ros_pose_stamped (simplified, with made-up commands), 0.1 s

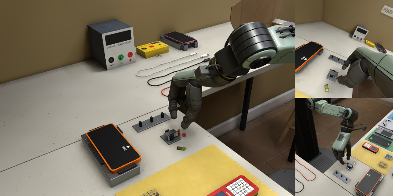R 581 -142 51, 25 -2 -97, 1 -100 2, 14, tips 20 33 149, 21 79 150, 8 52 89, -14 48 79. Camera 893 336 461, -36 -77 -52, -89 46 -6
pose: {position: {x: 0.5806, y: -0.1421, z: 0.0507}, orientation: {x: 0.992, y: 0.008, z: 0.128, w: 0.010}}
gripper: {position: 0.0137}
thumb: {thumb_x: 0.0196, thumb_y: 0.0330, thumb_z: 0.1489}
index: {index_x: 0.0207, index_y: 0.0795, index_z: 0.1502}
middle: {middle_x: 0.0078, middle_y: 0.0521, middle_z: 0.0893}
ring: {ring_x: -0.0137, ring_y: 0.0482, ring_z: 0.0794}

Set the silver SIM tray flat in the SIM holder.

pose: {position: {x: 0.5921, y: -0.1389, z: 0.0394}, orientation: {x: 0.992, y: 0.008, z: 0.128, w: 0.010}}
thumb: {thumb_x: 0.0197, thumb_y: 0.0326, thumb_z: 0.1490}
index: {index_x: 0.0206, index_y: 0.0791, index_z: 0.1502}
middle: {middle_x: 0.0077, middle_y: 0.0523, middle_z: 0.0903}
ring: {ring_x: -0.0137, ring_y: 0.0483, ring_z: 0.0795}
